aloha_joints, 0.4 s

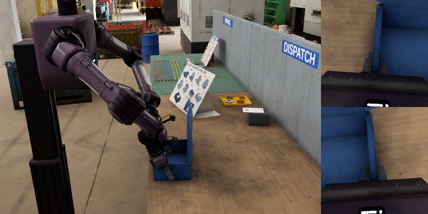R joints 54 33 -109 94 -31 -52 133, 420 -107 20, 42 -3 -91, -4 -100 1, 9. L joints 52 38 -106 95 -25 -49 120, 426 123 21, 43 -1 -90, -4 -100 -1, 9. Torso joints 907. Base. Camera 370 -1314 759, 1 94 -34, 100 -3 -4
[0.902, 0.660, -1.844, 1.658, -0.440, -0.860, 2.096, 0.09, 0.949, 0.570, -1.897, 1.635, -0.542, -0.900, 2.320, 0.09, 0.907, 0.000, 0.000, 0.000]

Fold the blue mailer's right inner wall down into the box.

[0.904, 0.658, -1.863, 1.659, -0.405, -0.874, 2.082, 0.07, 0.952, 0.560, -1.917, 1.635, -0.524, -0.926, 2.323, 0.07, 0.906, 0.000, 0.000, 0.000]
